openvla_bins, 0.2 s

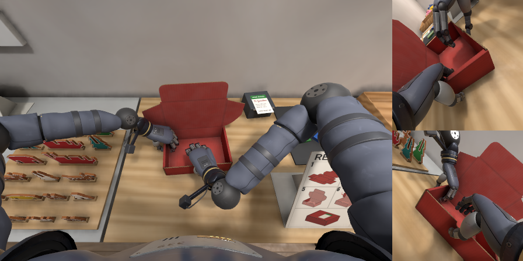R -10 116 620, -16 24 96, -38 -91 17, 52, tips 14 13 124, 21 80 125, 4 80 125, -13 80 122, -27 83 109. L -124 79 707, 0 57 82, -100 4 -2, 26, tips 14 -27 124, 21 -67 126, 4 -67 126, -13 -68 122, -28 -69 109. Base. Head 0 56. Camera 1449, 0 -57 -82

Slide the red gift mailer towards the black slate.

128 128 128 128 128 128 137 128 128 128 128 128 128 128 128 128 128 128 128 128 128 128 128 128 128 128 128 128 67 128 128 128 128 128 128 128 128 128 128 128 128 128 128 128 130 128 128 128 128
